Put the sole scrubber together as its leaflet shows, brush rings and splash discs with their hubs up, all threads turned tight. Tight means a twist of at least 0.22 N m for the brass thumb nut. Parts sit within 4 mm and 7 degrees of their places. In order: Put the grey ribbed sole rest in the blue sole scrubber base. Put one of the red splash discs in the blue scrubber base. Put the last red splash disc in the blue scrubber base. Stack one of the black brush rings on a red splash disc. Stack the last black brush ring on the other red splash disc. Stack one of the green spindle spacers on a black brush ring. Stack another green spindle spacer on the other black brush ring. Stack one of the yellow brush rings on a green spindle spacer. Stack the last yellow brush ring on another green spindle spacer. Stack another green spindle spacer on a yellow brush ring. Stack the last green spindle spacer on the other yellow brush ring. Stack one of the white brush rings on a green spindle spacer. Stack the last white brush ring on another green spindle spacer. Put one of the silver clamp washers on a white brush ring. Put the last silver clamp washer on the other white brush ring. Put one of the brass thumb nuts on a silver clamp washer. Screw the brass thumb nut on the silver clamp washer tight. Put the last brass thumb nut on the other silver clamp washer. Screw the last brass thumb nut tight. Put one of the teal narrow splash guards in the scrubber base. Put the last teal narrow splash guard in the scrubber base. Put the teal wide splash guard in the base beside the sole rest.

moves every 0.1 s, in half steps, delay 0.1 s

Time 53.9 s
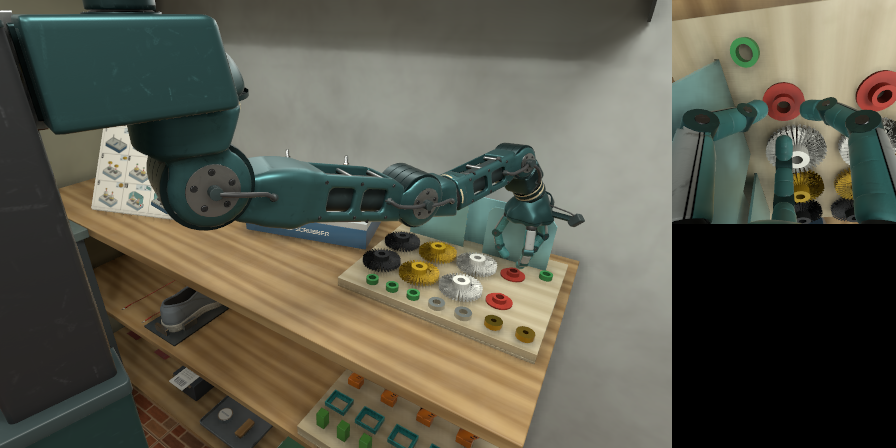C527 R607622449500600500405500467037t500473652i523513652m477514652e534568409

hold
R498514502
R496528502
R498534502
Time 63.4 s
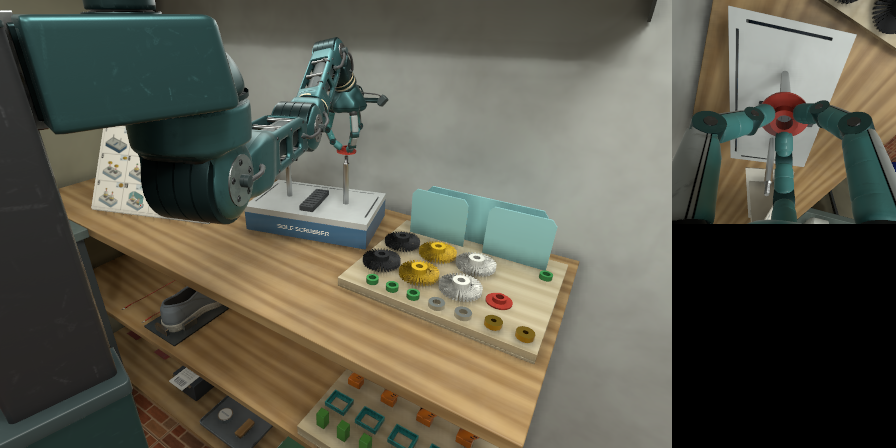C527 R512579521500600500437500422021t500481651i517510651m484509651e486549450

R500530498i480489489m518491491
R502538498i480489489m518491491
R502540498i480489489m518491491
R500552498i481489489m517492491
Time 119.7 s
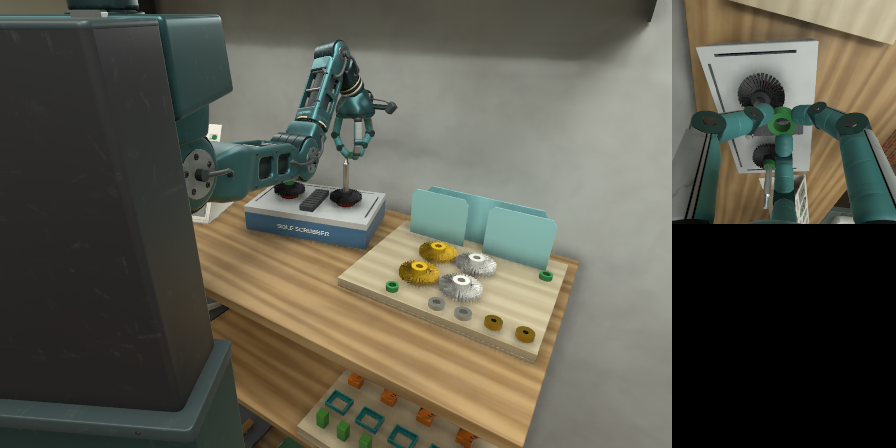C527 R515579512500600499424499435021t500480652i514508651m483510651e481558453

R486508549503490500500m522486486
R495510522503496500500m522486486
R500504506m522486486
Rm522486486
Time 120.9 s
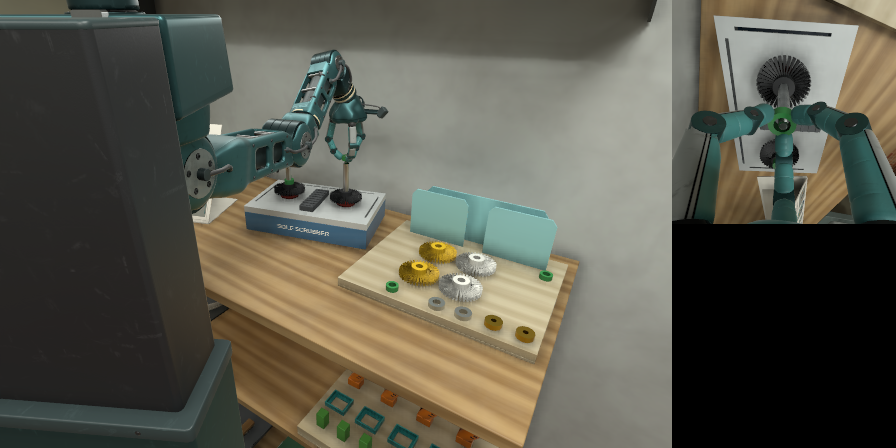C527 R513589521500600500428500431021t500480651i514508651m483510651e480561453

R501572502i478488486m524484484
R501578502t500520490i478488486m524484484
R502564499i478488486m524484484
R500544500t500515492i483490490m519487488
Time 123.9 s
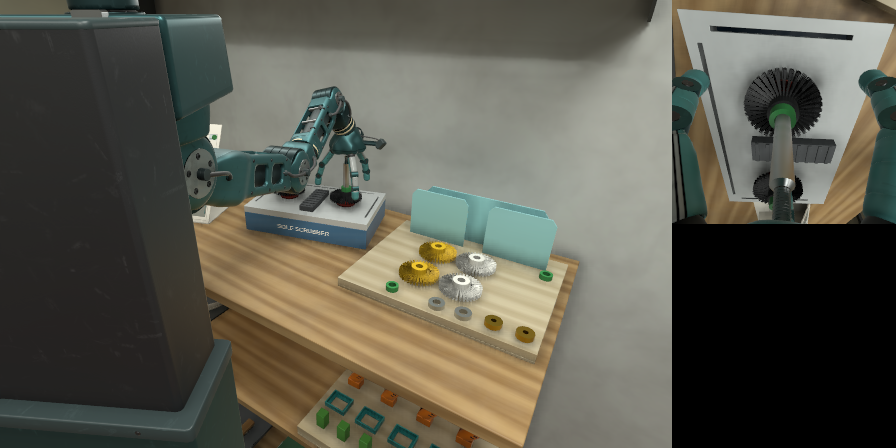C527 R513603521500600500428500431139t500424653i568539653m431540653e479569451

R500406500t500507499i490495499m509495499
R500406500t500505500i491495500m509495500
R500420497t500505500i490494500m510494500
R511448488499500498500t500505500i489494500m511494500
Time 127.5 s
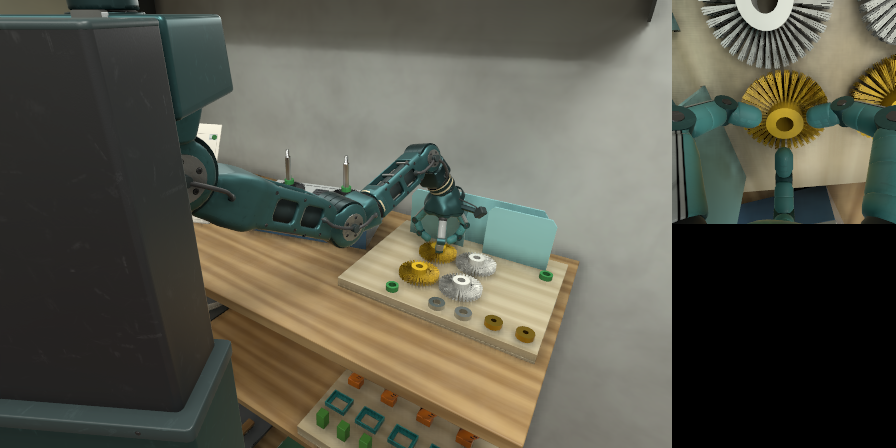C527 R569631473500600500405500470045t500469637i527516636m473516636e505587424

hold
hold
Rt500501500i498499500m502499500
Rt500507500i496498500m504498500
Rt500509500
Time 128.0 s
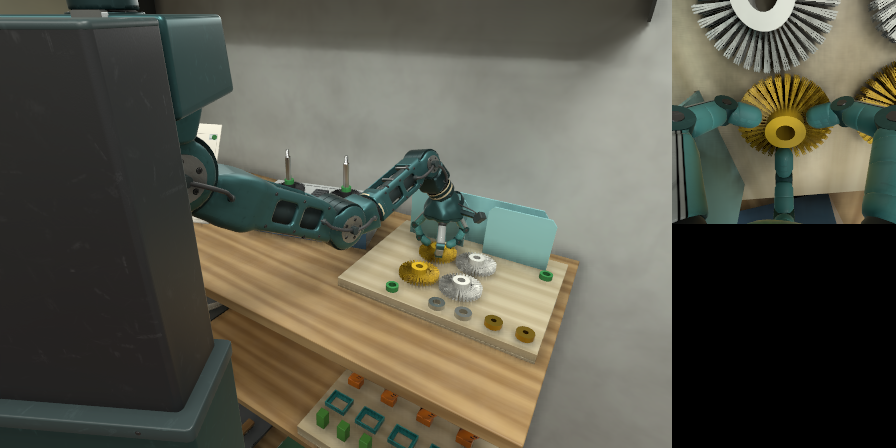C527 R569632473500600500405500470044t500469637i526515636m474515636e505588424

Rt500505500i496498500m504498500
Rt500503500i496498500m504498500
Rt500502500i496498500m504498500
Rt500499499i498499499m502499499
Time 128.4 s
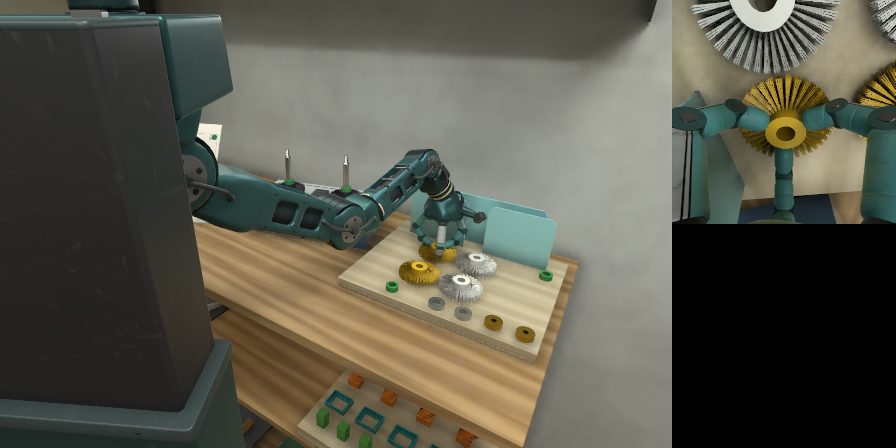C527 R569632473500600500405500470032t500477637i522513637m478513636e505588424

Rt500503497i493496496m506496496
Rt500506495i489494493m511494493
Rm510494494
Rt500505497i491495494m509495495
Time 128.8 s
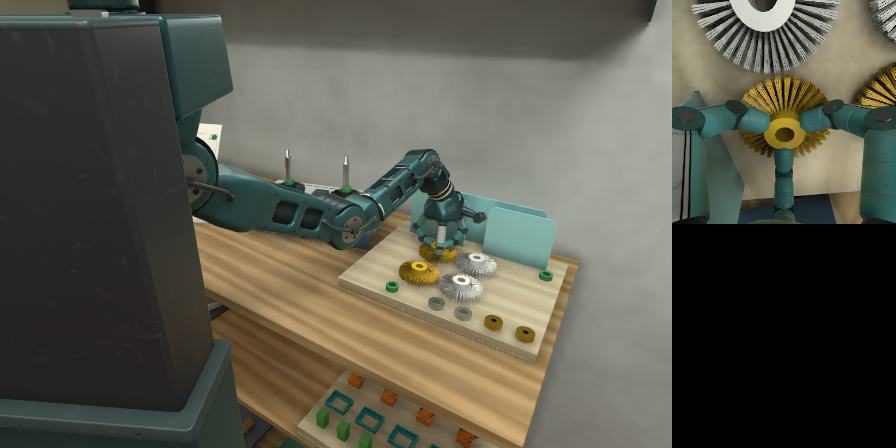C527 R569632473500600500405500470030t500478635i521512635m480512635e505588424

Rt500504498i492495495m508495495
hold
Ri493496496m507496496
Rt500503499
R499496498
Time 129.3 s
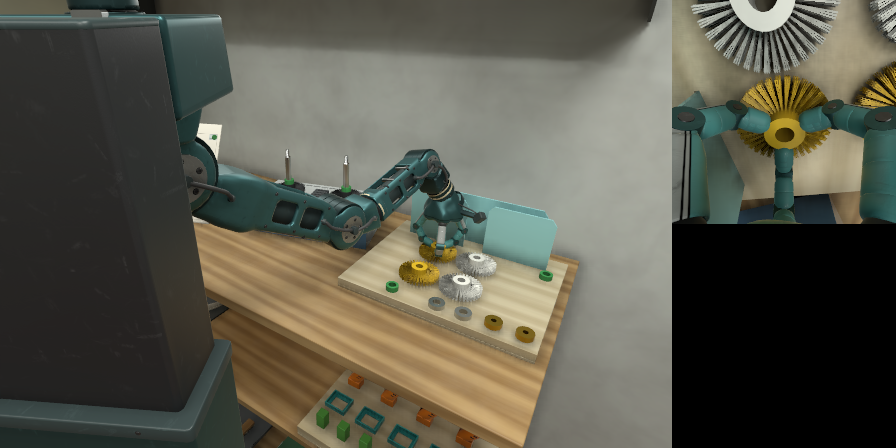C527 R569632473500600500405500470030t500478635i521512635m479512635e505588424

R496480498
R487460498499498498500m506496496
R463442500497492500500t500503498i494496496
R439436502494486502500
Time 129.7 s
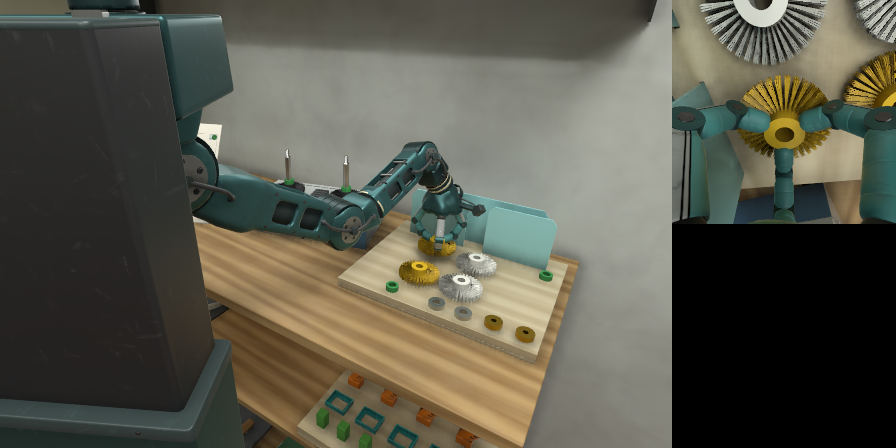C527 R565624473500600499405500468030t500477635i521512635m479512635e503589425

R429432516493480504500i493496496
R431430533494476505500t500504498i492495495m508495495
R439430549492476507500t500505497i491494494m509494494
R448432563491476508500i490494494m510494494
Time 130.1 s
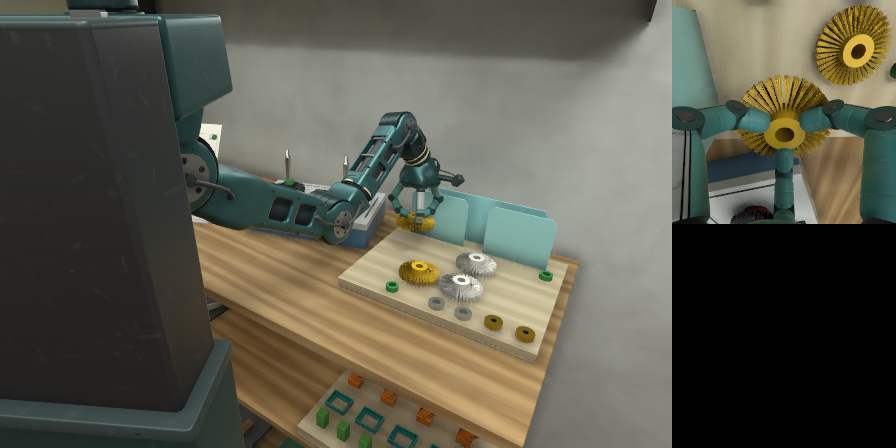C527 R551609480498600494412496453030t500478635i521512635m480512635e499585431

R456434572491478508500t500504498i492495495m508495495
R463436577492482507500t500502499i494496496m506496496
R463438579494486505500t500503499i493495496m507495496
R461438578497488505500t500504498i492495495m508495495
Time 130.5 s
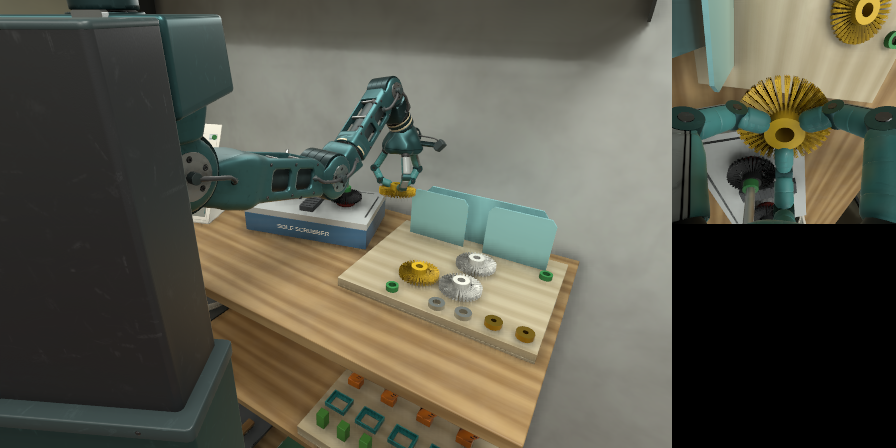C527 R542595496494599487420488441030t500477635i521512635m479512635e497563443

R452438570503490503500t500505498i490494494m509494494
R443438562507492499500i490493494m510494494
R436440560510492497500t500504498i492495495m508495495
R430446557512492495500t500502499i494496496m506496496
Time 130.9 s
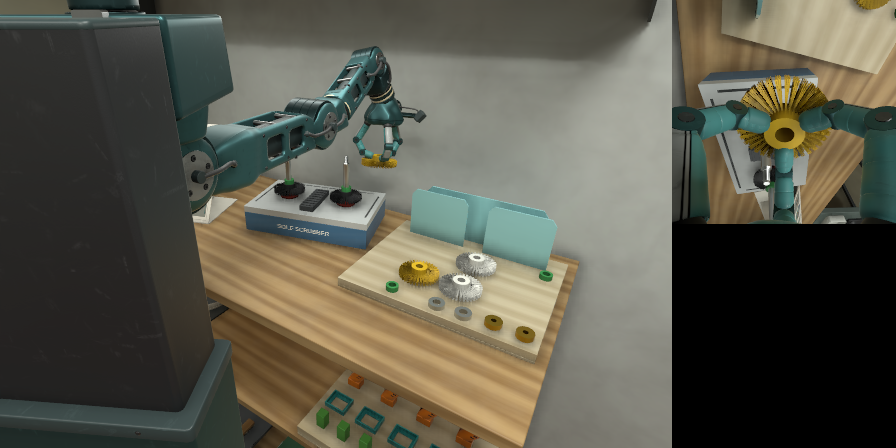C527 R530582511495599490425490435030t500478635i521512635m480512635e490545450

R424468549513494494500i494496496m506496496
R424490544512494495500i494496496m506496496
R441510530509494495500t500503499i493495496m507495496
R461518515507494496500i494495496m506495496
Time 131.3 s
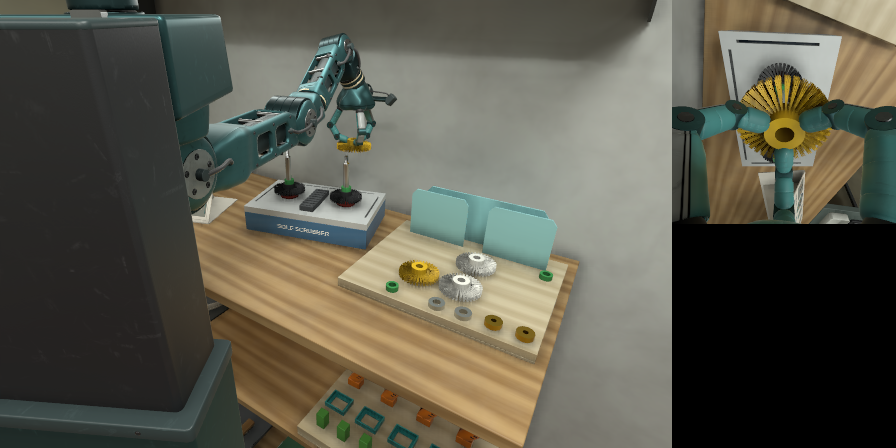C527 R514578521500600499428499431030t500477635i521512635m479512635e481550454

R481516506i493495496m506495496
Ri494495496m506495496
Ri494495496m506495496
R499500498i494495496m506495496
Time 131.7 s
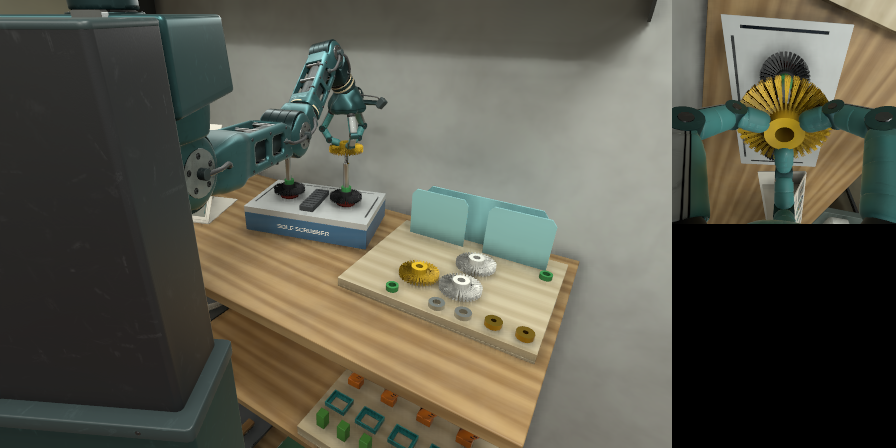C527 R512580521500600500429500430030t500477635i521512635m479512635e479554454

Ri494495496m506495496
Ri494495496m506495496
R500502500i494495496m506495496
R503512500i494495496m506495496
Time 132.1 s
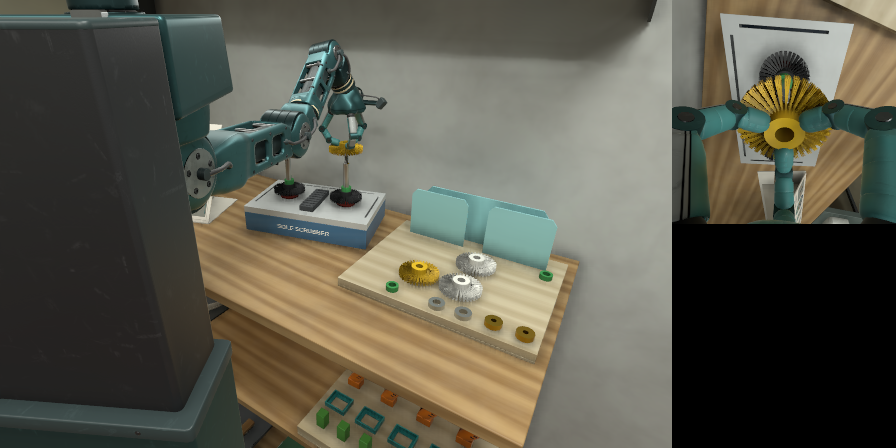C527 R512581521500600500429500430030t500477635i521512635m479512635e479554454

R504526499i494495496m506495496
R504534499i494495496m506495496
R500536500i494495496m506495496
R500542500i494495496m506495496
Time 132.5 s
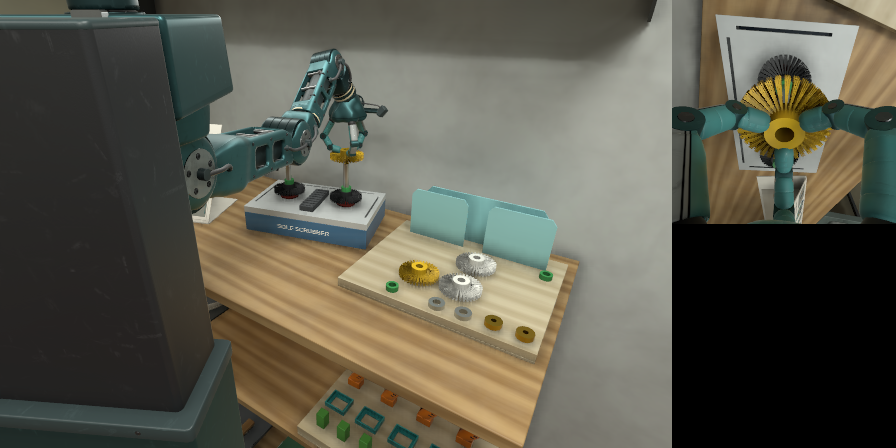C527 R512588521500600500429500430030t500477635i521512635m479512635e480559453

R500548500i494495496m506495496
R500560500i494495496m506495496
R500568500i494495496m506495496
R500556500i494495496m506495496
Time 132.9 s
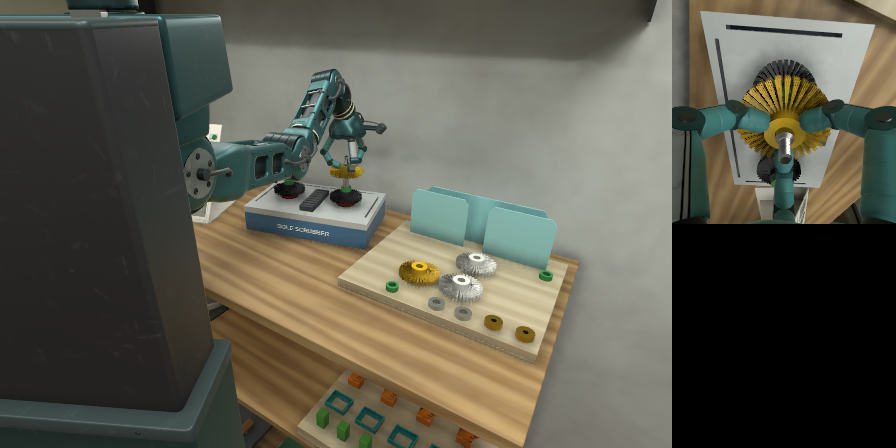C527 R512600521500600500429500430030t500477635i521512635m479512635e479567451

R500538500t500502499i495496497m505496497
R502518499t500501500i498499499m502499499
Rt500499500i501500500m499500500
R500500500t500498500i501501500
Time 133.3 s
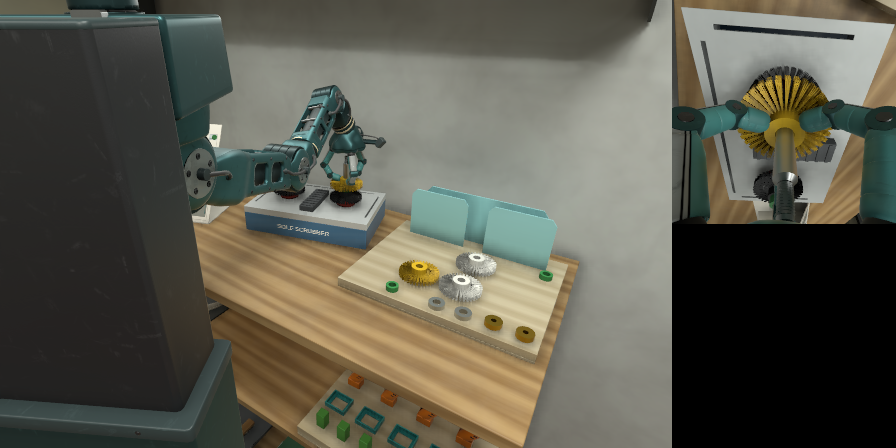C527 R512605521500600500429500430032t500477636i521512635m479512635e479570450

Rt500498500i502501500m499501500
Rt500497500i502501500m498501500
Rt500494500i505503500m495503500
Rm495503500
Rt500496501i503502501m497502501
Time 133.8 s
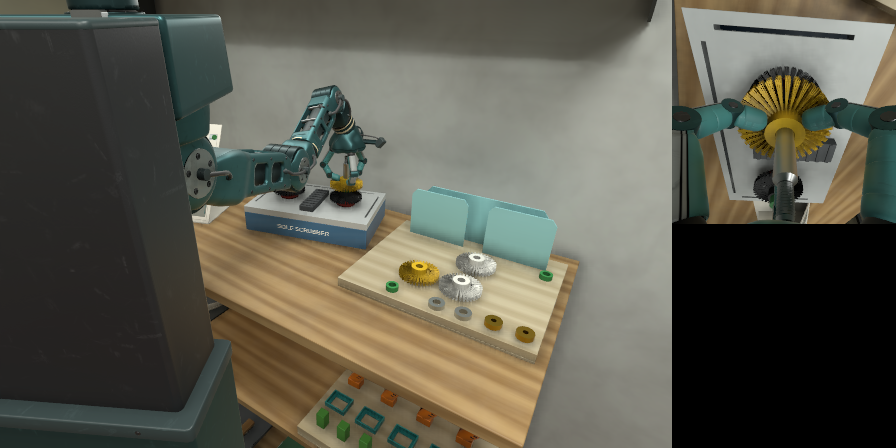C527 R513606521500600500429500430040t500472636i525514636m475514635e479570450

hold
hold
Rt500499500
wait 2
R500478500t500498501i502501501m498501501
R500452500
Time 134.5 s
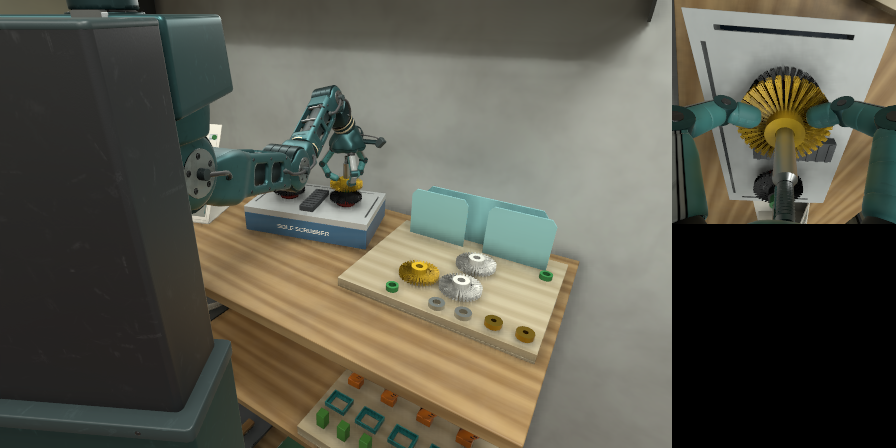C527 R512605521500600500429500430046t500469636i527516636m473515636e479569451

R500424500
R499412498
R500418497
R503438492499502498500t500501500i499500500
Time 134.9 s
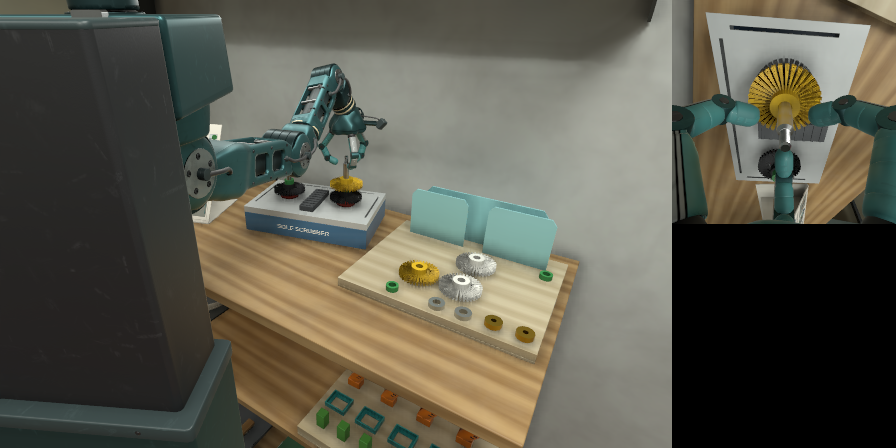C527 R512589521500600500429500430049t500467637i529517637m472516637e480559453

R514468470499506498500t500503499i497498499m503498499
R525494447500510500500t500502499i499499499m501499499
R537520429498512501500t500502499i497499499m503498499
R543536418498516501500t500499500i501500500m499500500
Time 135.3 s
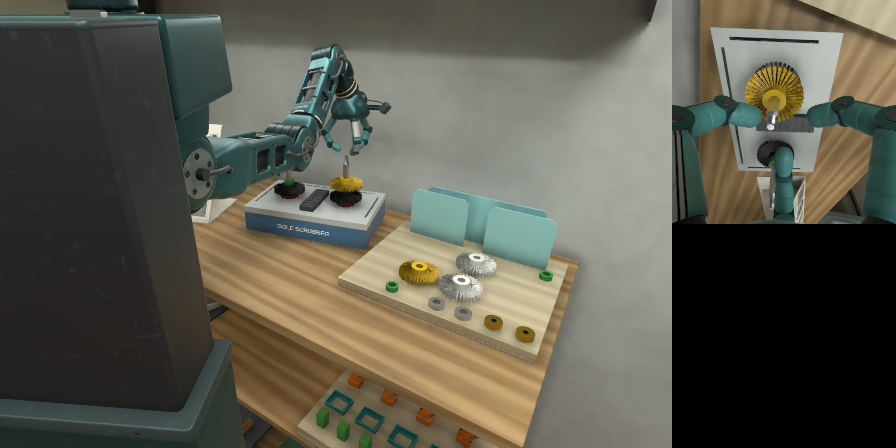C527 R516583513501600501425501434045t500469636i527516636m473515636e483566450

R546546416498518501500t500499500
R546550418498518501500
R546552421498518501500
R547554423497518500500
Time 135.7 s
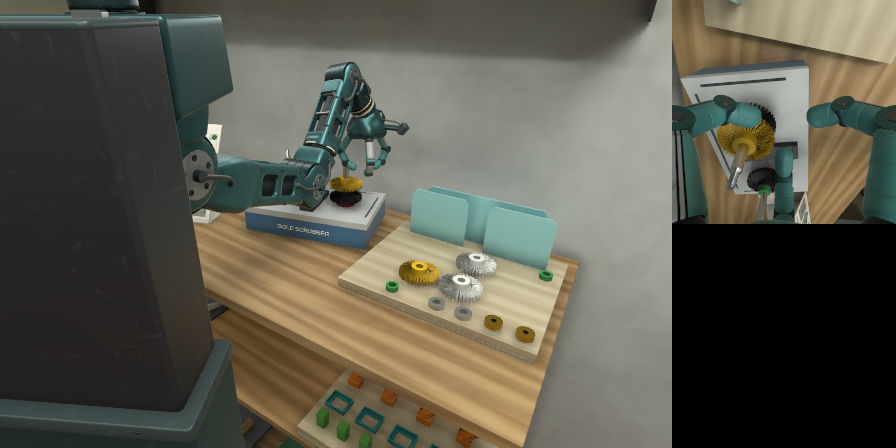C527 R526593495500600500417500444046t500468636i527516636m473516637e489582441

R547552423499516498500
R547552423500516500500
R547552423498518501500
R547552423498518501500
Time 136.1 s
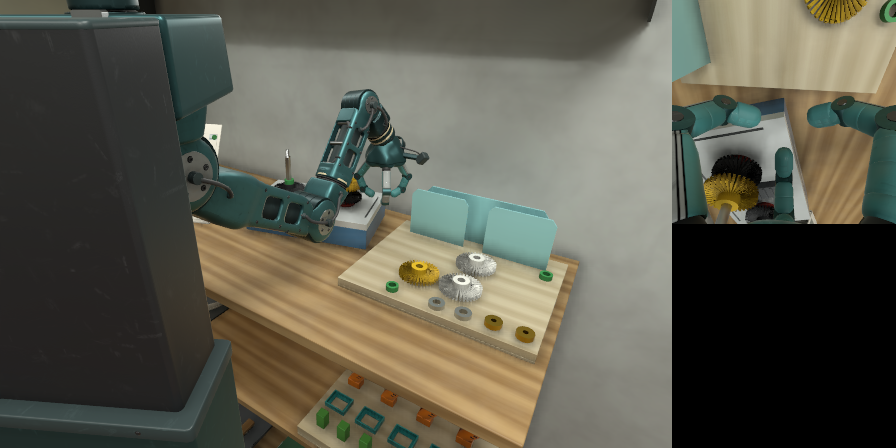C527 R536605478500600500410500456047t500468636i527516637m473516637e493594429

R546552424499518498500
R546552424499518498500
R544550425500516500500
R541546431500514500500
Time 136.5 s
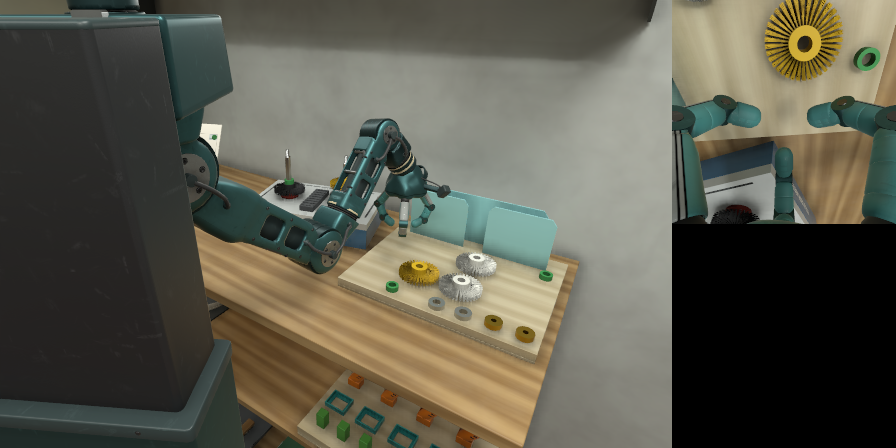C527 R546616461500600500405500468047t500468636i527516637m473516637e495603418

R533536446499512498500
R523524465499510498500
R511510482
hold
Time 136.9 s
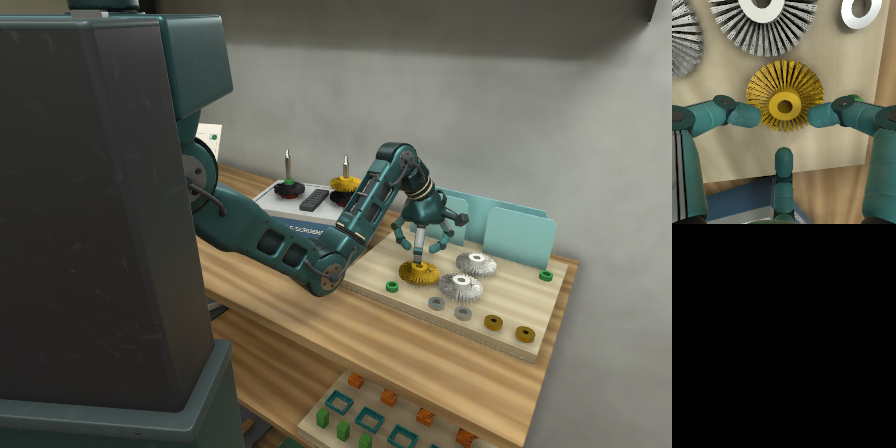C527 R553623450500600500403500476047t500468636i527516637m473516637e496606412

R500500500
hold
R500502500
R498514501
R498526501
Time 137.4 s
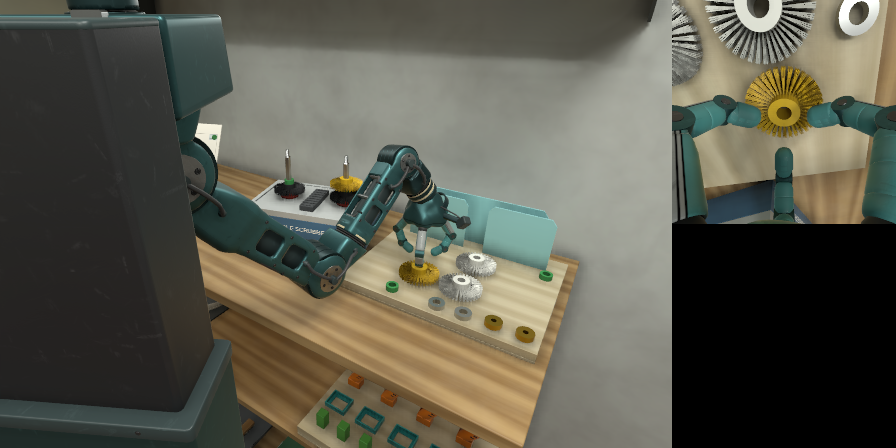C527 R553624450501600500403501476047t500468636i527516637m473516637e495607412

R498532501
R500532500
R500526500
R500518500
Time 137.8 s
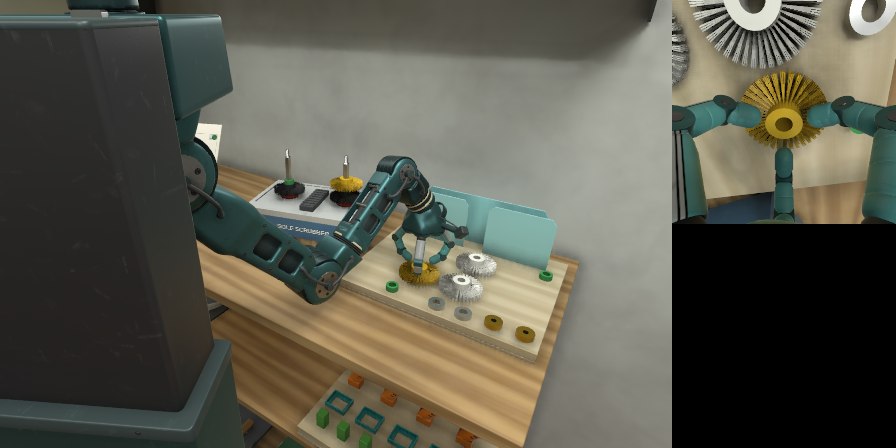C527 R553631450500600500403500476047t500468636i527516637m473516637e493609410

R500510500
hold
hold
Rt500502500i498499500m503499500
Rt500507500i496497500m504497500
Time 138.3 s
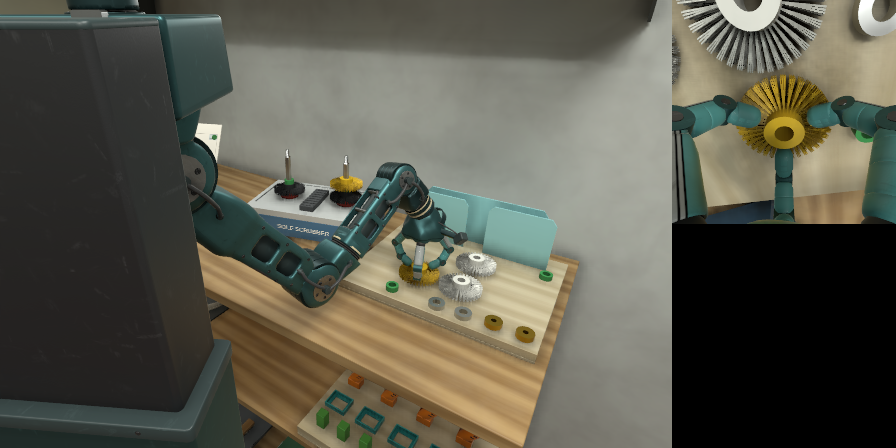C527 R553632450501600500403501476046t500469636i527516637m473516637e493610410

Rt500510500
Rt500505500i496497500m504497500
Rt500503500i496497500m504497500
Rt500502500i496497500m504497500
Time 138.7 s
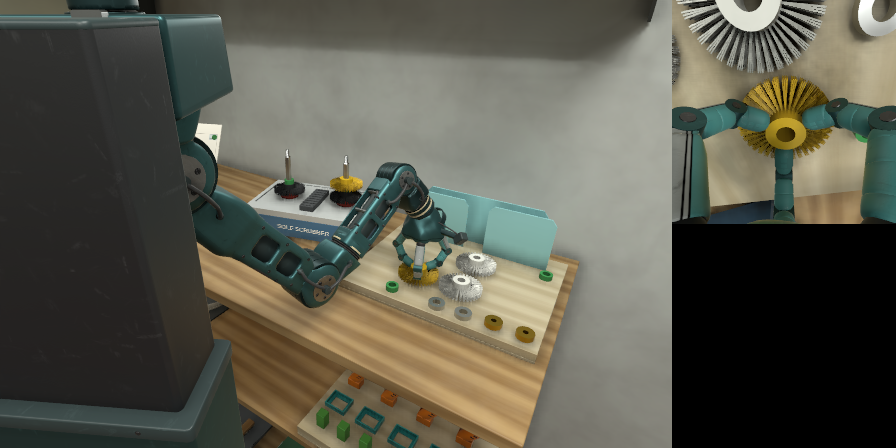C527 R553632450501600500403501476034t500476636i523513637m478513637e493610410

Rt500500499i496498498m503498498
Rt500505496i490494493m510494493
Rt500510493i485491489m515491489
Rt500509495i486492491m513492491
Rt500507496i488493492
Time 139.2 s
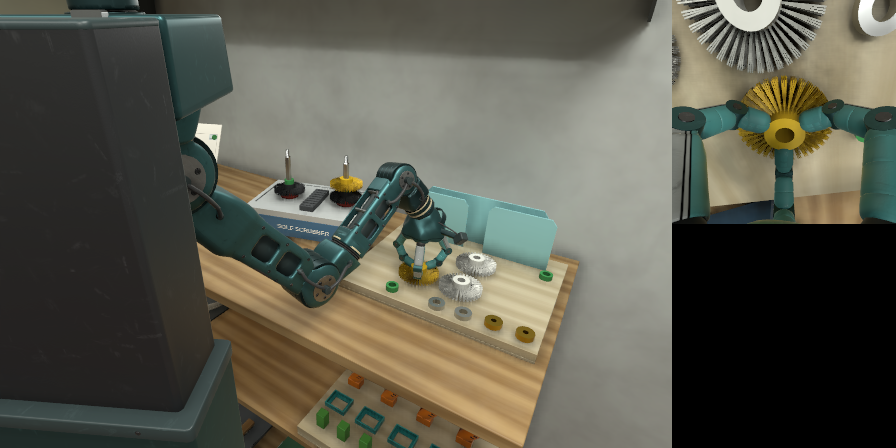C527 R553632450501600500403501476030t500478635i521512635m479512636e493610410

R500500500i488493493m512493492
Rt500506496i489494493m511493493
R498496501t500505497i490494494m511494494
R497478503m510494494
R492456509500498500500
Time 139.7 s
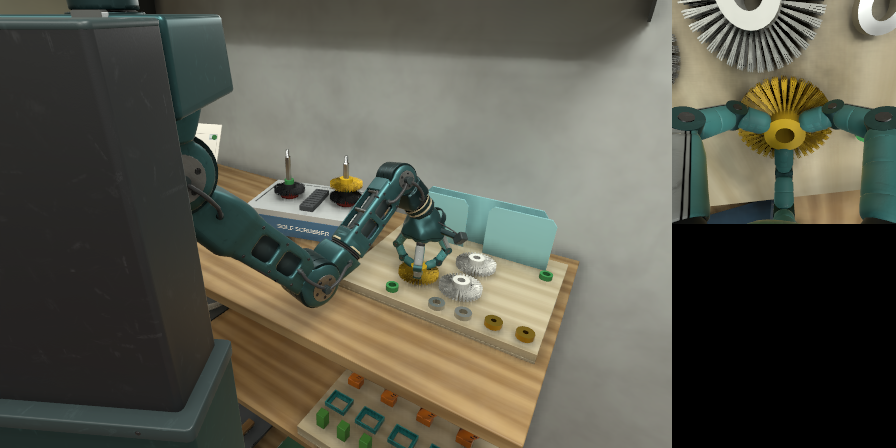C527 R553631450501600500403501476030t500478635i521512635m479512636e493609410

R475442529500490500500
R455438549501484502500
R444442561500482500500i491495495
R438446566498482501500
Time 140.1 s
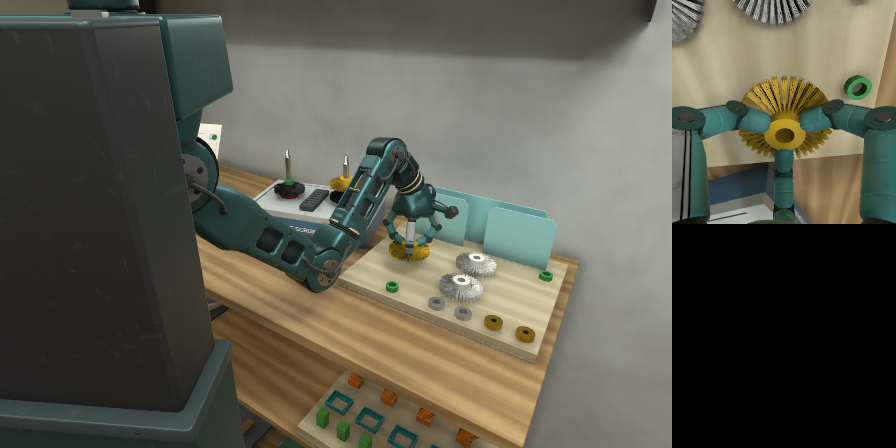C527 R544618460501600500406501467030t500478635i521512635m479512636e493604418

R437448567498480501500
R438450569501480502500
R438450569501480502500
R437450567500480500500
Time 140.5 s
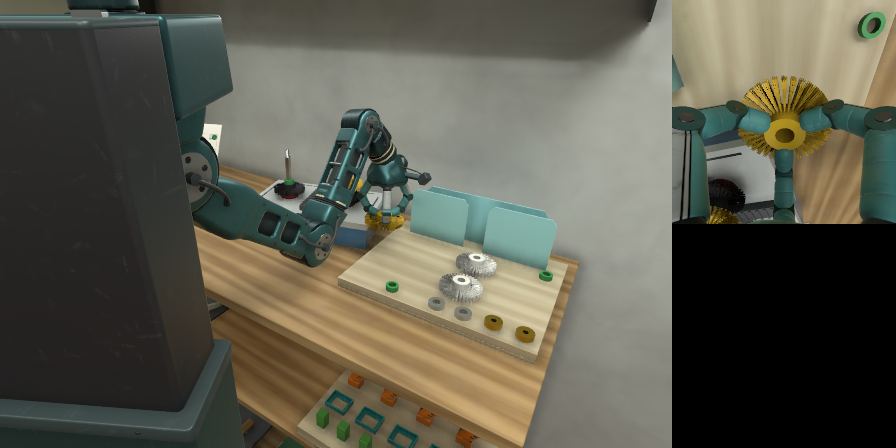C527 R530607475500600500412500453030t500478635i521512635m479512636e489597429

R437452567500480500500
R437452567501480502500
R437450567503478500500
R440450568502478499500
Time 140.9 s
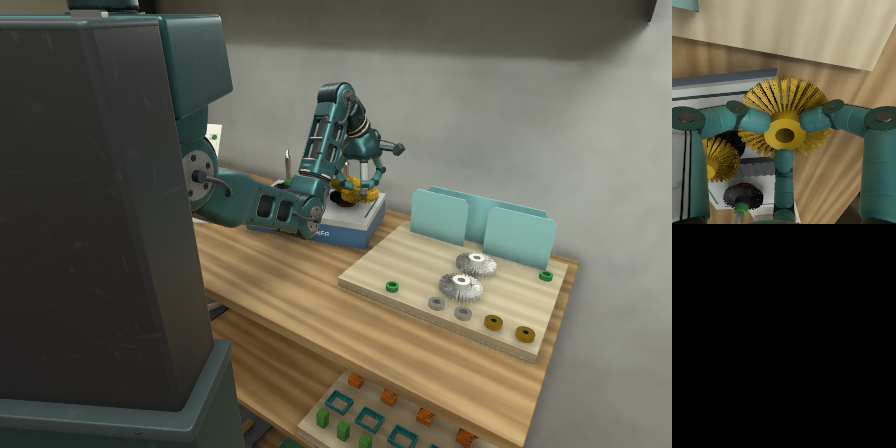C527 R517596490501600500421501439030t500478635i521512635m479512636e483588440

R438452569500480500500
R435454569501480502500
R434458567501480502500
R432460569500480500500
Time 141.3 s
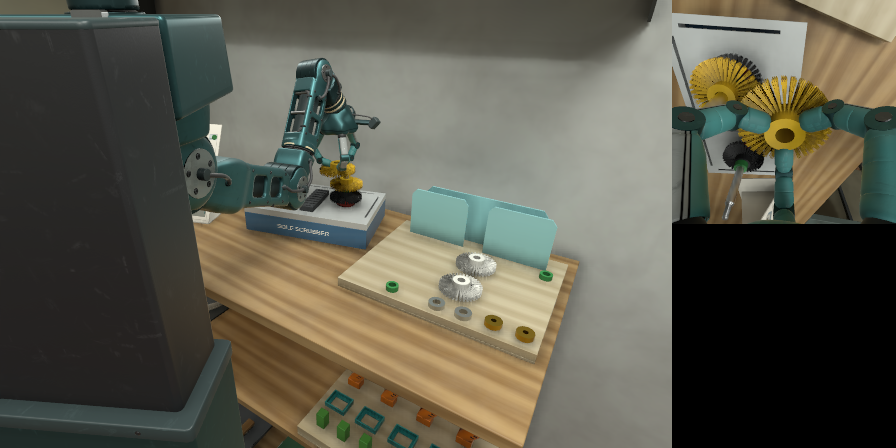C527 R502586505500600500431500428030t500478635i521512635m479512636e476576449

R430464568502480499500
R428468570503480500500
R427472568501480502500
R427476568501478502500
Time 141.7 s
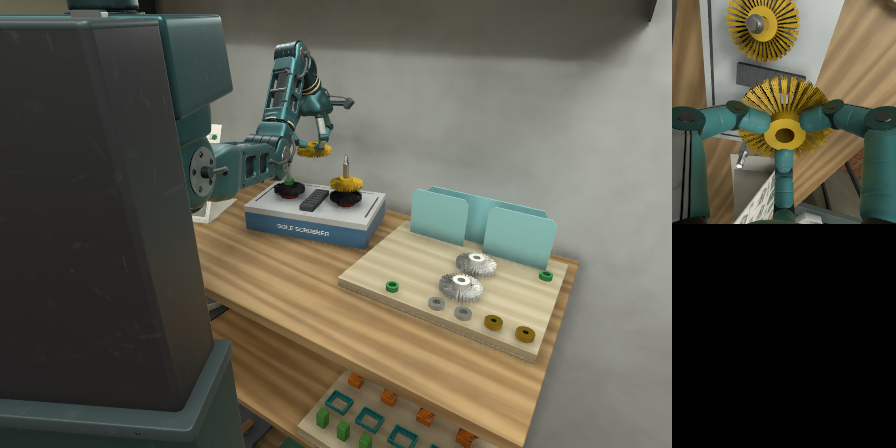C527 R487579521500600500443500418030t500478635i521512635m479512636e467562456

R428488567501478502500
R431500561500478500500
R447512546502482499500
R468518530503488500500
